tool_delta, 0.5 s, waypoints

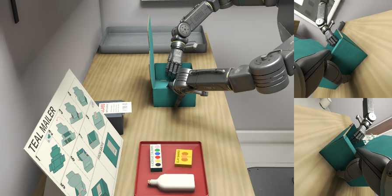R 99 698 1536, -26 96 -7, -4 -8 -100, 13, tips 12 28 103, 18 53 104, 4 54 104, -10 54 102, -24 53 92. L 92 697 1298, -23 95 22, -3 21 -98, 27, tips 13 -19 104, 18 -59 105, 4 -59 105, -11 -60 102, -23 -62 91. Camera 719, -1 46 89, 100 3 0

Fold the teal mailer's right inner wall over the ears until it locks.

R500498507502500499503t500497501i500501501m500501501r500501500l500501500 L503504511498498501501t500500500i500501500r500500500l500500500
